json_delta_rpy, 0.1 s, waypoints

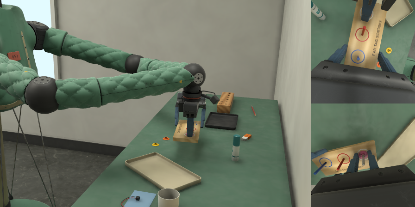R 991 -189 918, 0 0 -100, 9 -100 0, 27. L 967 -79 909, 5 -49 -87, -100 -10 0, 90. Camera 1202 -1436 1391, -26 92 -28, 96 27 2

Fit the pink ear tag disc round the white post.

{"right": {"position": {"x": 0.4, "y": -1.0, "z": 0.0}, "grip": 0.38}, "left": {"position": {"x": -0.1, "y": -0.1, "z": 0.3}, "rotation": {"roll": -0.3, "pitch": -0.2, "yaw": 0.0}, "grip": 0.56}}
